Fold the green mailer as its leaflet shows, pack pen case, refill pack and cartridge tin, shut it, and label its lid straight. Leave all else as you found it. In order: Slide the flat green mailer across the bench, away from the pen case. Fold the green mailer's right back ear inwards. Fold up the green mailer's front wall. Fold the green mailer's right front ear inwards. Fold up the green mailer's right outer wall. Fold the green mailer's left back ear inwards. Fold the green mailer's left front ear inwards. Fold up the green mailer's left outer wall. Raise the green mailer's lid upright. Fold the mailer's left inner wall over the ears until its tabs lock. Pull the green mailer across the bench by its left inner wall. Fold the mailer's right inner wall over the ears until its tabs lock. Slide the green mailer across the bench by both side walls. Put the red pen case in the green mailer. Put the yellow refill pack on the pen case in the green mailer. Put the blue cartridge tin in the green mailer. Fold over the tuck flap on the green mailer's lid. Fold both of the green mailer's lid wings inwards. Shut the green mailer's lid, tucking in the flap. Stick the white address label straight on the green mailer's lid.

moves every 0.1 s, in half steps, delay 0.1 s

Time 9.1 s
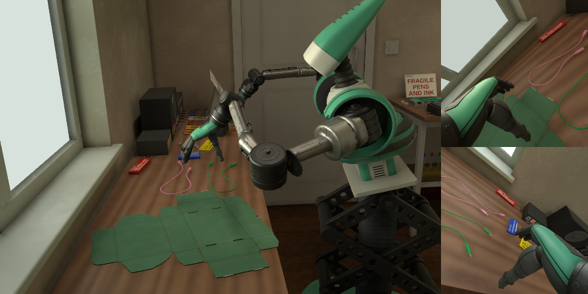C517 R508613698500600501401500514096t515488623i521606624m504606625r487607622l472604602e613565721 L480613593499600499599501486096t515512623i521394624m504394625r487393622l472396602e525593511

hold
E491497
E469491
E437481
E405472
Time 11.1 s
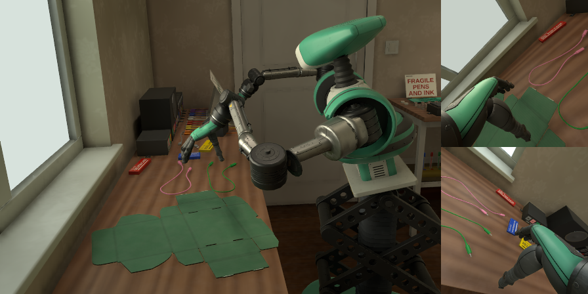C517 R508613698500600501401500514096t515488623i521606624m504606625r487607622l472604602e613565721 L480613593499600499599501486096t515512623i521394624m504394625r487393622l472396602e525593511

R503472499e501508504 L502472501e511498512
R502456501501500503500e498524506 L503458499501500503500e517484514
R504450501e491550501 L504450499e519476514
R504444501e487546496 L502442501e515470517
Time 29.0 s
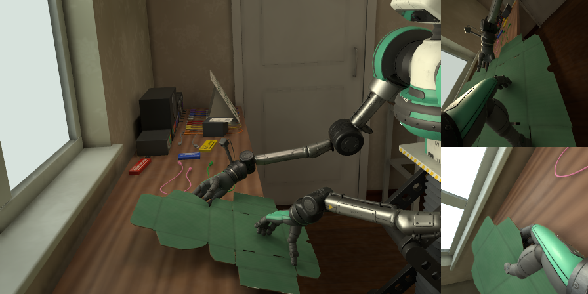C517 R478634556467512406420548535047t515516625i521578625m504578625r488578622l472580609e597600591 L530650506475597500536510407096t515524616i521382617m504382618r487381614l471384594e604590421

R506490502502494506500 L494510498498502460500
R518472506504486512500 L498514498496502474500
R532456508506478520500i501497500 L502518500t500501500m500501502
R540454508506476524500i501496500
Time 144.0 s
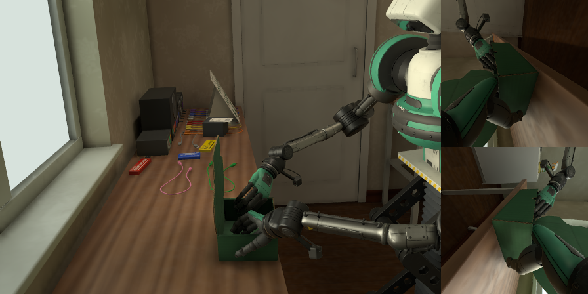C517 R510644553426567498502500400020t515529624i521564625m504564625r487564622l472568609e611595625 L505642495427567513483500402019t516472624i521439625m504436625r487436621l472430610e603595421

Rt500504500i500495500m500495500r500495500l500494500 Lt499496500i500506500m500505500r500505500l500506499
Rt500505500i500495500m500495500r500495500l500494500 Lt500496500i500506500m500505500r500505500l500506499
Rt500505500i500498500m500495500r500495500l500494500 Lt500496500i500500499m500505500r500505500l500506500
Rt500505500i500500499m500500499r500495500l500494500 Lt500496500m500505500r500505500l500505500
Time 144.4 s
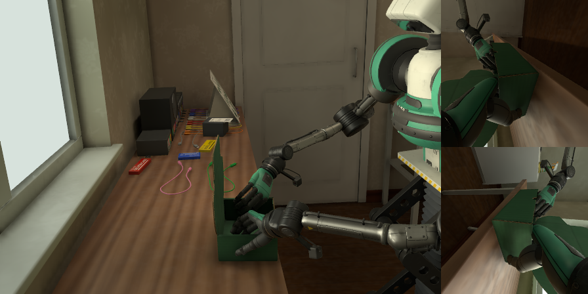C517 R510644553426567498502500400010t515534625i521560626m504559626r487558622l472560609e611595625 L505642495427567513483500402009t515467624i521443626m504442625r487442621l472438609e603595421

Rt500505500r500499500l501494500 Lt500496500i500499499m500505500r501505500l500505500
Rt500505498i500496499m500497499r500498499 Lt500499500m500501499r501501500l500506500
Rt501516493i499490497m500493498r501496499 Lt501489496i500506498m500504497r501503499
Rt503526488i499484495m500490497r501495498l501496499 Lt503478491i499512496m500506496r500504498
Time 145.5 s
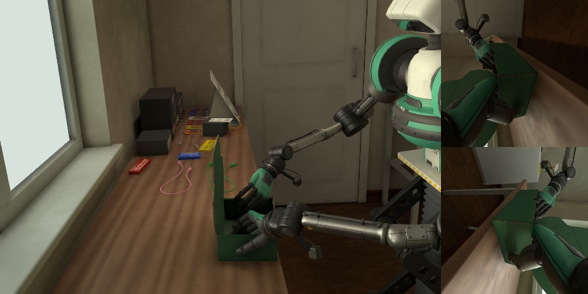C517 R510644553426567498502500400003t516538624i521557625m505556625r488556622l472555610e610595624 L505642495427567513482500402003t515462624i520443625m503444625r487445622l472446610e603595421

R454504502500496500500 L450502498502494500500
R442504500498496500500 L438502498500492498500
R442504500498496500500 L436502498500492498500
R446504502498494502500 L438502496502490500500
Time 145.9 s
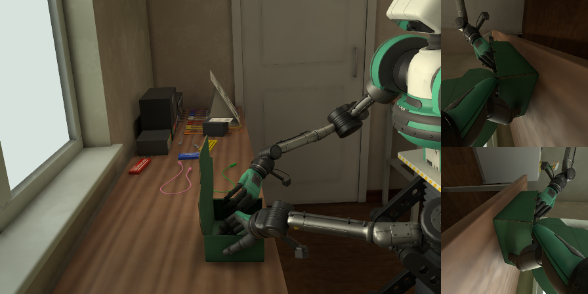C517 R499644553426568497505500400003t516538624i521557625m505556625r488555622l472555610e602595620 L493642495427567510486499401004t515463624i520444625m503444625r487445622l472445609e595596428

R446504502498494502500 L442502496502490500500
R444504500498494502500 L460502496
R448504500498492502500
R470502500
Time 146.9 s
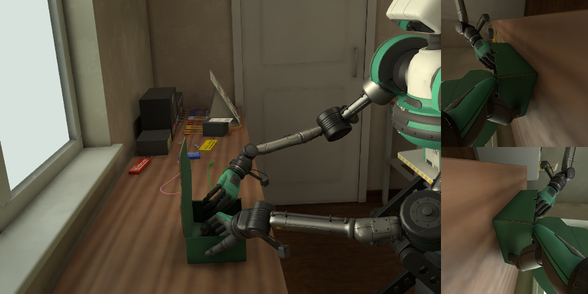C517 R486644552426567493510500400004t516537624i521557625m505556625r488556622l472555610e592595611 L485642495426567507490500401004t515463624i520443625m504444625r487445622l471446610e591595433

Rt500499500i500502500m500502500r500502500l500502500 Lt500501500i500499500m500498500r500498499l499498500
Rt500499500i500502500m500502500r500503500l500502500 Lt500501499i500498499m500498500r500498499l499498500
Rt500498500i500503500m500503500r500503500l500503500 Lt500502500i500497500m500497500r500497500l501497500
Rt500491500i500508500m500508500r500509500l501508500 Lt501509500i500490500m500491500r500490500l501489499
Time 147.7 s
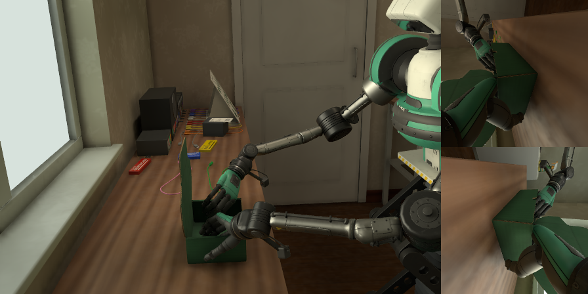C517 R486644553426567493510500400038t515521624i521574625m505573625r487571622l472572610e592595611 L485643495426567508490500400038t515479624i520425625m503427625r487427622l471426610e591596433

Lm501499500
hold
hold
Rm499500500
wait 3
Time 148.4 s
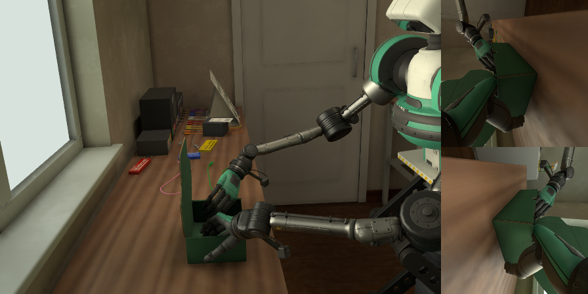C517 R486644553426567493509499400043t515517624i521576625m504576625r487577622l472578609e592595611 L485643495426567508490500400043t515483624i521424625m504424625r488423622l472421610e591596433

R508478500500500500500 L508472500
R522434500502500498500 L524424500498500496500
R532410502498508492500 L540404496502490486500
R538420504494520480500 L552422494510474474500
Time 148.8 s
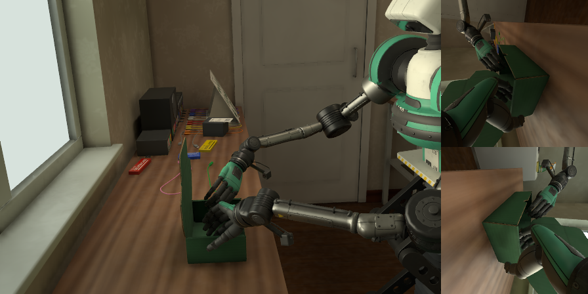C517 R489635553427568494509500400043t515517624i521576625m504576625r487577622l472578609e593593615 L488632495428569507491500400043t515483624i521424625m504424625r488423622l472421610e592593429

R534446504490532472500 L552452492514460466500
R526466506486540470500 L546472490516452464500
R522480508482544470500 L542482488518448466500
R520484510482546470500 L542484488520446466500
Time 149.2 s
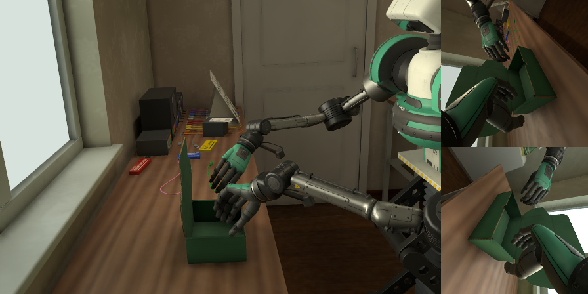C517 R496625554442581504482492402043t515517624i521576625m504576625r487577622l472578609e596588622 L500623492446584495523509403043t515483624i521424625m504424625r488423622l472421610e596591422

R522486510484546470500 L544486488520446466500
R520486508484546472500 L544488486518448468500
R520488510484546472500 L542490486518448468500
R520490510484546470500 L542490486518448466500
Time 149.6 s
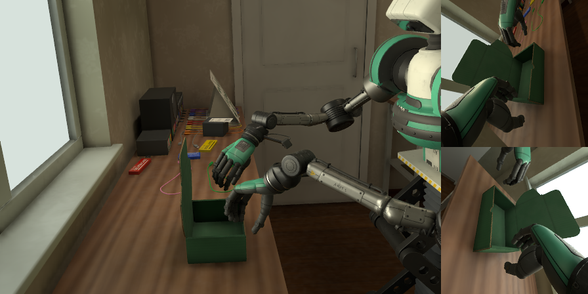C517 R501622557463592509448488416043t515517624i521576625m504576625r487577622l472578609e598590622 L510621489471595491561512422043t515483624i521424625m504424625r488423622l472421610e601593421

R518490512484546470500 L542490486518448466500
R518490512484546472500 L540488484518448466500
R520490512484546472500 L532492488514460474500
R520490512484546472500 L516496494506480488500
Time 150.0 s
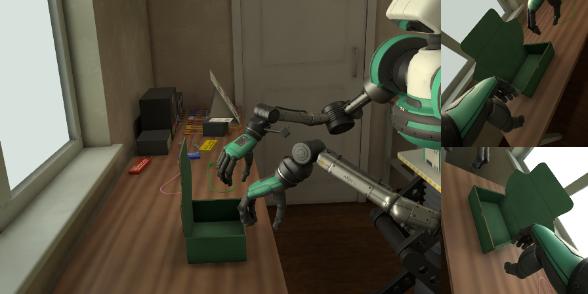C517 R506620559487599506420493440043t515517624i521576625m504576625r487577622l472578609e598591620 L520619486497600499588503453043t515483624i521424625m504424625r488423622l472421610e604596422

R516494510488536478500
hold
R502498500498504496500
hold
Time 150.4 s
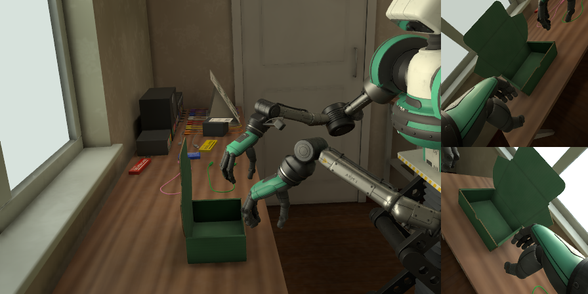C517 R510620561500600500409500458043t515517624i521576625m504576625r487577622l472578609e598593619 L521619485499600500590501457043t515483624i521424625m504424625r488423622l472421610e605597422

hold
B501498499
B502495498
B505490497
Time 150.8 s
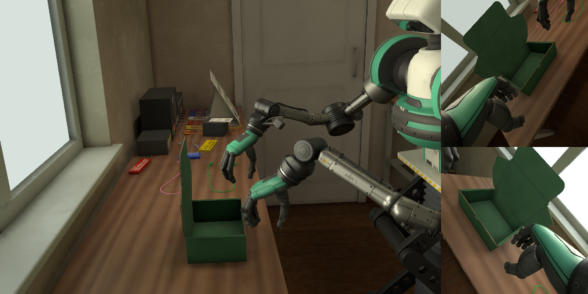C517 R510619561500600500409500459043t515517624i521576625m504576625r487577622l472578609e598593619 L521619486499600500590501457043t515483624i521424625m504424625r488423622l472421610e604597422

R498502504 B507484495
B510478493
B512473491
B514469489
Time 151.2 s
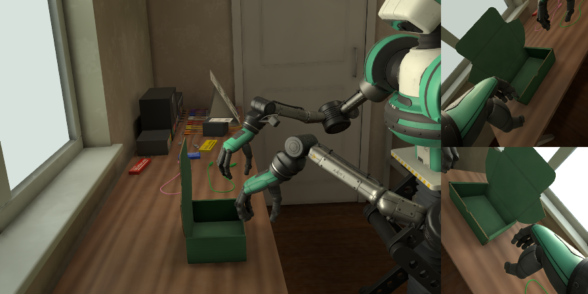C517 R507619571500600500408500460043t515517624i521576625m504576625r487577622l472578609e596593627 L517619496499600500589501455043t515483624i521424625m504424625r488423622l472421610e600597429

B516464487
B518460486
B519455485
B521451484
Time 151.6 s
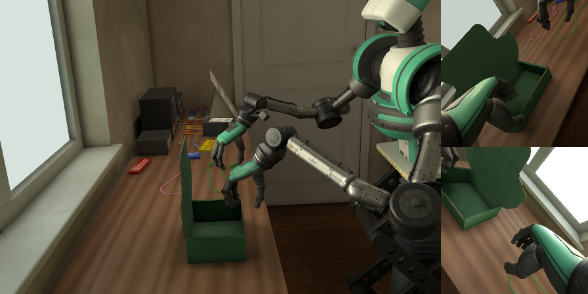C517 R501619596500600500406500465043t515517624i521576625m504576625r487577622l472578609e593593649 L508619521500600500587501451043t515483624i521424625m504424625r488423622l472421610e587597452

B523447482
B525444481
B526442480
B526439479
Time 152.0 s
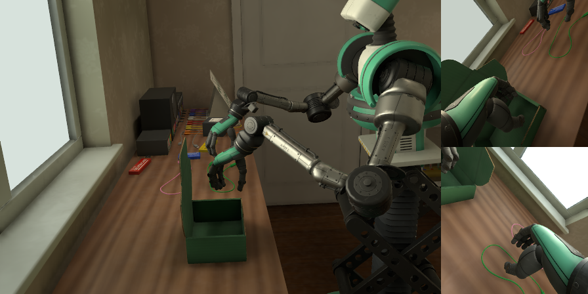C517 R496619625500600500405500469043t515517624i521576625m504576625r487577622l472578609e591593669 L499619549499600500585501447043t515483624i521424625m504424625r488423622l472421610e576597472

B527437478
B528435478
B529434478
B529433477
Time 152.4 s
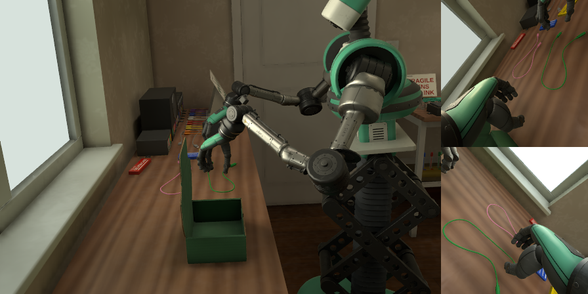C517 R492619662500600500403500476043t515517624i521576625m504576625r487577622l472578609e589593700 L490619586500600500581501441043t515483624i521424625m504424625r488423622l472421610e562597504

B529433477
B529433477
B528434478
B528435478
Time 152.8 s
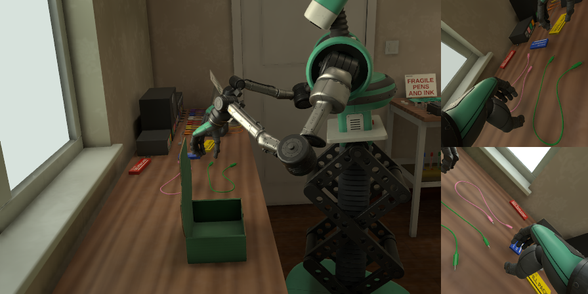C517 R489619702500600500402500483043t515517624i521576625m504576625r487577622l472578609e589593733 L482619627500600500577501436043t515483624i521424625m504424625r488423622l472421610e549597540

B527436478
B527438479
B526441480
B525443481
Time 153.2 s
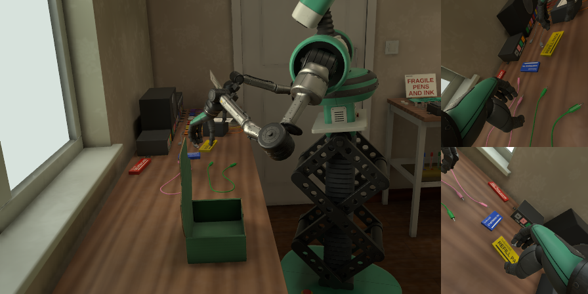C517 R490620740500600499401500489043t515517624i521576625m504576625r487577622l472578609e592593764 L478619665500600500572500431043t515483624i521424625m504424625r488423622l472421610e539597574

B523446482
B522450483
B520454484
B518458485
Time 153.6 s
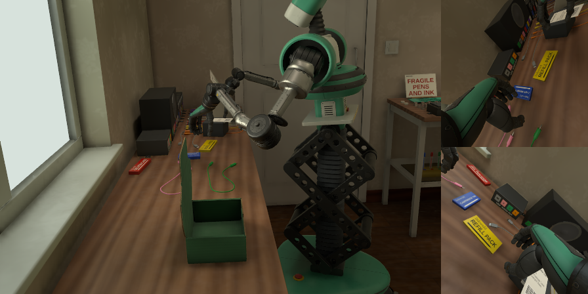C517 R493620771500600499400500494043t515517624i521576625m504576625r487577622l472578609e596593791 L477619697500600500568500427043t515483624i521424625m504424625r488423622l472421610e532597604

B516463487
B515468489
B513472491
B510477492
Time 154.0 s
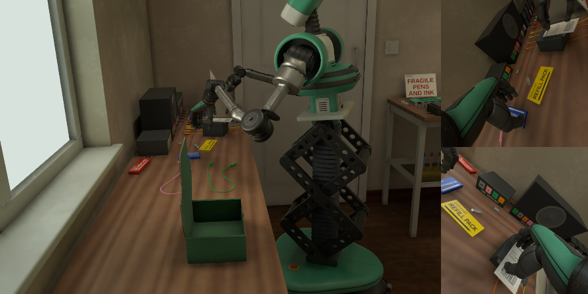C517 R496620793500600499400500498043t515517624i521576625m504576625r487577622l472578609e599593809 L477619719500600500566500425043t515483624i521424625m504424625r488423622l472421610e528597625

B508483494
B505488496
B503494498
hold
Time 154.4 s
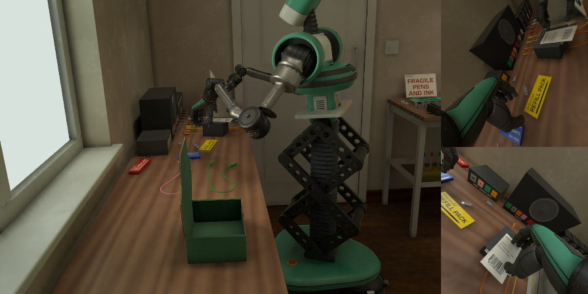C517 R497620802500600499400500500043t515517624i521576625m504576625r487577622l472578609e601593818 L477619729500600500564500424043t515483624i521424625m504424625r488423622l472421610e526597635

hold
hold
hold
hold
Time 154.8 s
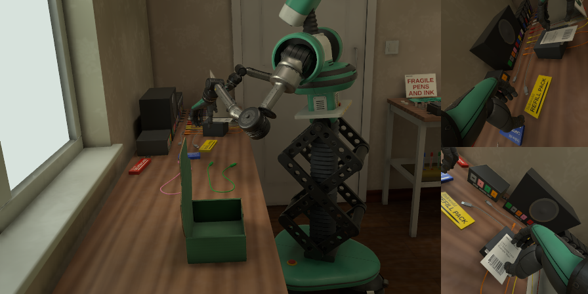C517 R497619801500600500400500500043t515517624i521576625m504576625r487577622l472578609e601593818 L477619728500600500564501424043t515483624i521424625m504424625r488423622l472421610e526597636

hold
hold
hold
R486512456500506500500t500495500i500505500m500505500r500504500l500505500 L457510473498486501500t500505500i500494500m500495500r500495500l500495500
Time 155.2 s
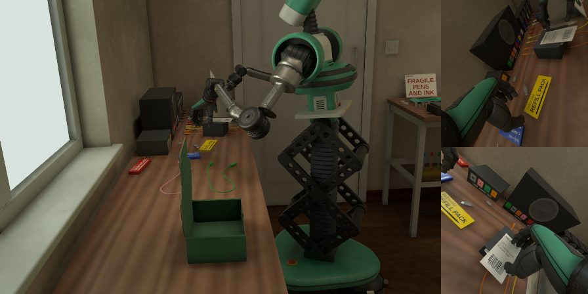C517 R497619802500600500400500500043t515517624i521576625m504576625r487577622l472578609e601593818 L477619728500600500564501424043t515483624i521424625m504424625r488423622l472421610e526597636

R472524414500512500500t500490500i500511500m500510500r500510500l500511500 L412520448496470502500t500511500i500489500m500489500r500489500l500490499
R463528396500512500500t500485500i500515500m500515500r500515500l501511499 L393524435496464502500t500514500i500486500m500486500r500486500l501488498
R463528396500512500500t500488500i500512500r500512500l501508499 L395526434497464503500
R467528399502514499500l500504499 L396524436497466503500
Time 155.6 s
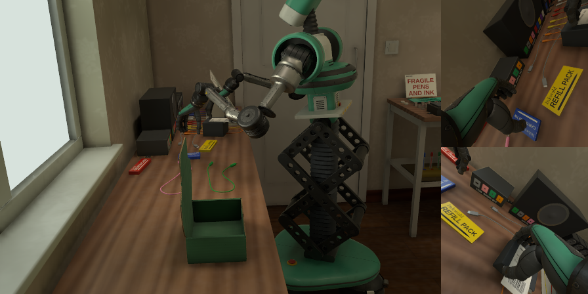C517 R490625781500600499400500509071t515504625i521590626m504590626r487591622l473591608e592599808 L456624715499600498581500441070t515496624i521410625m504410625r488410622l473408608e525595635

R468528400502514499500t500497500l500503499 L397522437495466504500l500498500
R467530399500512500500l500502499 L395522438495464504500
R468536402500512500500 L395524438495464504500
R473552418501510502500 L395526438495466504500
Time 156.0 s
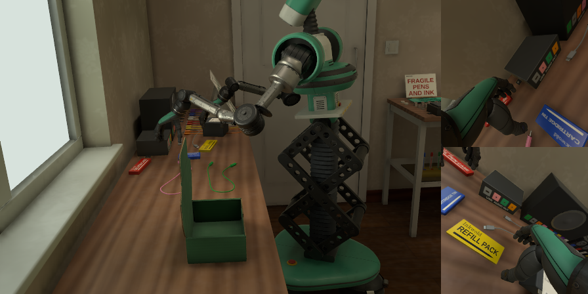C517 R483632760501600500402501519076t515501625i521593626m504592625r487593622l473591608e581603793 L433629701498600494593499464073t515498624i521409625m504409625r488408622l473408608e520593640

R479564439501506502500l499503499 L396530442495468504500
R490544469500504500500 L400546455497474503500
R498514492 L412558472497482503500
L448540487
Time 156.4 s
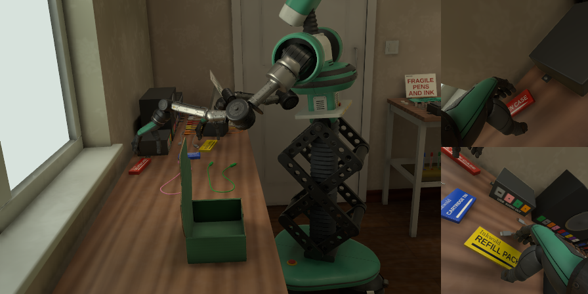C517 R480641751501600501402500522076t515501625i521593626m504592625r487593622l473594608e579604786 L415637692499600492598500482073t515498624i521409625m504409625r488408622l473408608e515591648

L481512498499498503500
hold
hold
hold
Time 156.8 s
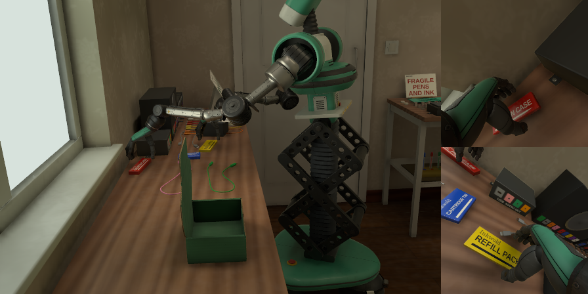C517 R480641751500600501402500522076t515501625i521593626m504592625r487593622l473594607e579604786 L410641691498600492599500484073t515498624i521409625m504409625r488408622l473408608e512588654

L500500500
R500500500
L497498499
hold
